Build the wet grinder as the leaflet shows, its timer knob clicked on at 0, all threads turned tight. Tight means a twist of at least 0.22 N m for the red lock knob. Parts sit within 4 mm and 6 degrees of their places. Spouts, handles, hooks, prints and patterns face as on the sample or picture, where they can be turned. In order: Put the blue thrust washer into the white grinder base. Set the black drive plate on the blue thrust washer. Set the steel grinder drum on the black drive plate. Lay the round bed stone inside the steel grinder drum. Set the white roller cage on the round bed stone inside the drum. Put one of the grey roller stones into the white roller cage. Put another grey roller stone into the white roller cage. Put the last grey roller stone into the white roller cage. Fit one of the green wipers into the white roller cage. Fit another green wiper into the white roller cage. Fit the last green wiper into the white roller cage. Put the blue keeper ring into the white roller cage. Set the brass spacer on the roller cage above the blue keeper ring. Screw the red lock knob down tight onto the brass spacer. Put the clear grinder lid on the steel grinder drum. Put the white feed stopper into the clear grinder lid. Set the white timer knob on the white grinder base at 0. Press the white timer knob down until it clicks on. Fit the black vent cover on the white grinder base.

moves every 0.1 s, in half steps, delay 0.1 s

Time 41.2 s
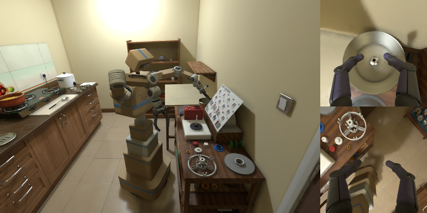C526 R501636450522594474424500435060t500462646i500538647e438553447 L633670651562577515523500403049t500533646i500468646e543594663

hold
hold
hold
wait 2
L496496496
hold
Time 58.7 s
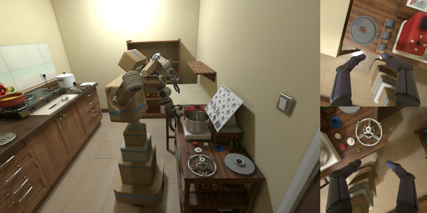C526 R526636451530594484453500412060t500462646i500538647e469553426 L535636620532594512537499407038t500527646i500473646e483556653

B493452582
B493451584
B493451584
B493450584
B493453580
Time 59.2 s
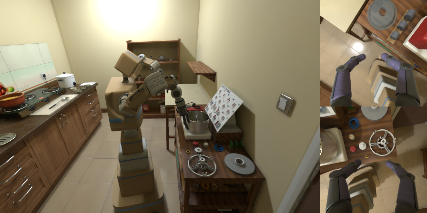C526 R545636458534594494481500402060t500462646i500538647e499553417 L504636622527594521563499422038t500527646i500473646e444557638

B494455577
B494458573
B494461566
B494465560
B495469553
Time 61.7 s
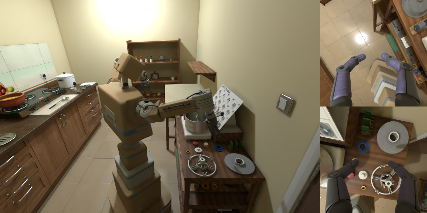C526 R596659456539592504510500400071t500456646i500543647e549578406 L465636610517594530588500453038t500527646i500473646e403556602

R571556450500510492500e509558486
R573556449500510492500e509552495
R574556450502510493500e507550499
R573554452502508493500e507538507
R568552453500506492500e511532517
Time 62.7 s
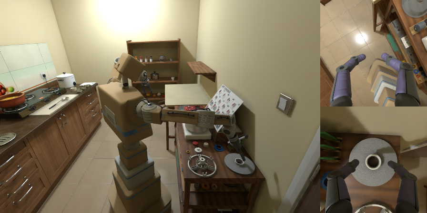C526 R627684435547588499498500400071t500456646i500543647e553598409 L465636610516594530588500453038t500527646i500473646e403557602

hold
R497496503500502500500
hold
hold
hold
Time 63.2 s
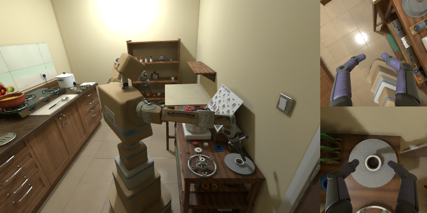C526 R628684435547588499497500400071t500456646i500543647e553598409 L465636610516594530588500453038t500527646i500473646e403557602

hold
hold
R496494501
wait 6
R497518500
R497540503
R497554503
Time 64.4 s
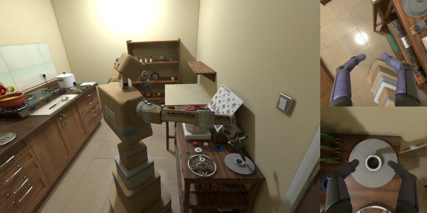C526 R627687435546589499497500400071t500456646i500543647e553600411 L465636610516594530588500453038t500527646i500473646e403557602

R497554500500498497500
R497542500
R497526500
R496510501
hold
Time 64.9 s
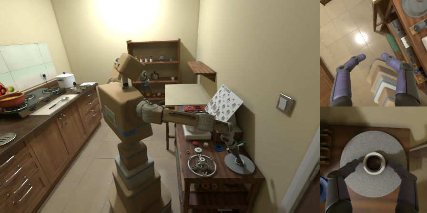C526 R628699436547588499498500400071t500456646i500543647e553606413 L465636610516594530588500453038t500527646i500473646e403557602

hold
hold
Rt500505500i500495500
hold
Rt500505500i500495500
Rt500505500i500495500
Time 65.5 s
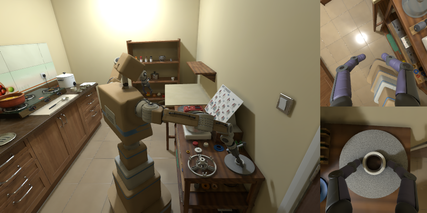C526 R627699435547588499498500400064t500461646i500541647e553606413 L465636610516594530588500453038t500527646i500473646e403557602

Rt500505500i500495500
Rt500505500i500495500
Rt500505500i500495500
R497498500t500505500i500495500
Rt500509498i500487498
Rt500528490i500459485
Rt500543478i500440465
Rt500547473i500436457
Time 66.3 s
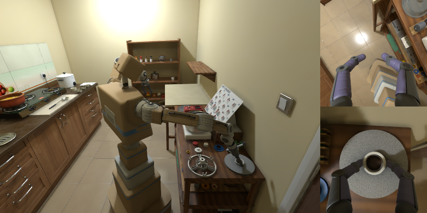C526 R627699436547588499498500400049t500469646i500534646e553606413 L465636610516594530588500453038t500527646i500473646e403557602

Rt500548473i500436456
hold
Rt500546474i500435456
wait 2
R496482498
R493466501
R487442509501500499500
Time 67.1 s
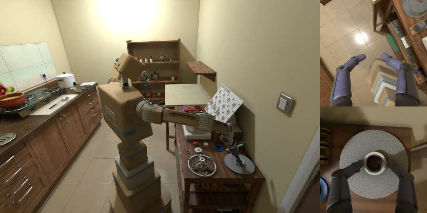C526 R627698435547588499498499400048t500470645i500535646e553605412 L465636610516594530588500453038t500527646i500473646e403557602

R475426520501498499500
R465410527501496499500
R456406535500496500500
R455410542500496500500
R452416548500494500500
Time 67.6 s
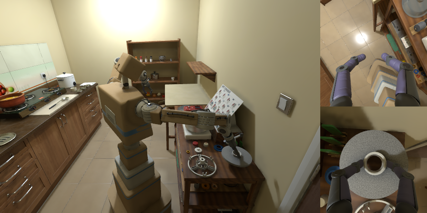C526 R619680442547588501501500400048t500470645i500535646e551595405 L465636610516594530588500453038t500527646i500473646e403557602

R447418552500494500500
R447424555500494500500
R445426562500494500500
R444432566500494500500
R444436569500494500500e508458547
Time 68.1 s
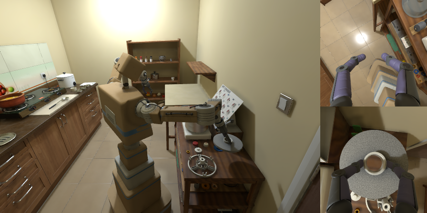C526 R606662455547588503506500400048t500470645i500535646e551587407 L465636610516594530588500453038t500527646i500473646e403557602

R444442572500494500500e504440557
R442446573499494499500e500436565
R442450576499494499500e496440569
R445456576500492500500e493446572
R446460580500492500500e489448579
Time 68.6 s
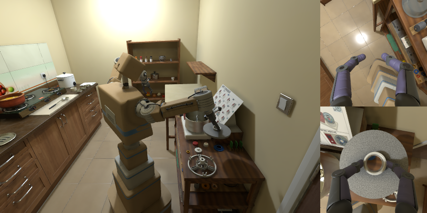C526 R592650474548588506512500401048t500470645i500535646e550572422 L465636610516594530588500453038t500527646i500473646e403557602

R449464583500494500500e484452583
R450470585500494500500e483464587
R454474589500494500500e483478587
R457480592500492500500e481488588
R464488591e478496588
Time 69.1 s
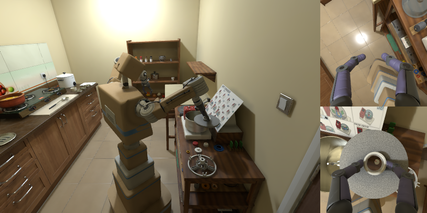C526 R580644496547588508518499402048t500470645i500535646e546564444 L465636611516594530588500453038t500527646i500473646e403557602

R470490594503494500500e470494591
R474500592500494500500e464498591
R483504587501494499500e466510586
R489508579501496499500e470520577
R493510563501496499500e475524564
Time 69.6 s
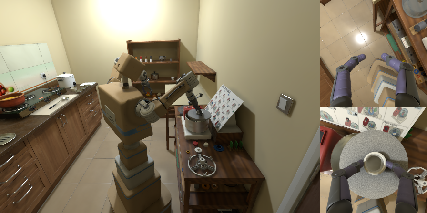C526 R574646521547588510522499403048t500470645i500535646e538565466 L465636611516594530588500453038t500527646i500473646e403557602

R496508545
R498504527
R500498511
hold
hold
